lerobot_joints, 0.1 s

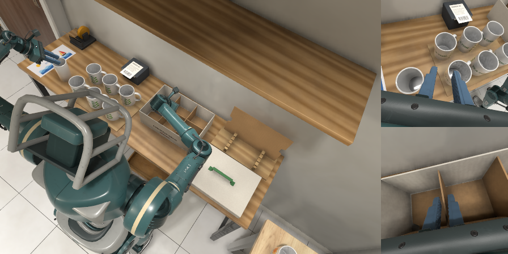R joints 71 5 -85 77 -148 79 78, 594 32 89, 65 -3 -76, -4 -100 1, 14. L joints 28 102 -42 70 -33 66 -77, 407 609 215, 55 -40 -73, -59 -81 0, 28. Torso joints 384. Base. Camera -72 -333 1149, 48 18 -86, 51 -85 11
{"right_j1.pos": 71.3, "right_j2.pos": 5.5, "right_j3.pos": -85.1, "right_j4.pos": 77.2, "right_j5.pos": -148.2, "right_j6.pos": 78.7, "right_j7.pos": 77.9, "right_grip.pos": 13, "left_j1.pos": 27.7, "left_j2.pos": 101.8, "left_j3.pos": -42.2, "left_j4.pos": 70.1, "left_j5.pos": -33.1, "left_j6.pos": 65.6, "left_j7.pos": -77.1, "left_grip.pos": 26, "t1.pos": 384.1, "forward.pos": 0.0, "left.pos": 0.0, "turn_left.pos": 0.0}

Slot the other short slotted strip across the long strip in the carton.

{"right_j1.pos": 71.3, "right_j2.pos": 5.5, "right_j3.pos": -85.2, "right_j4.pos": 77.2, "right_j5.pos": -148.3, "right_j6.pos": 78.7, "right_j7.pos": 78.0, "right_grip.pos": 13, "left_j1.pos": 27.7, "left_j2.pos": 101.8, "left_j3.pos": -42.2, "left_j4.pos": 70.0, "left_j5.pos": -33.2, "left_j6.pos": 65.6, "left_j7.pos": -77.1, "left_grip.pos": 26, "t1.pos": 384.1, "forward.pos": 0.0, "left.pos": 0.0, "turn_left.pos": 0.0}
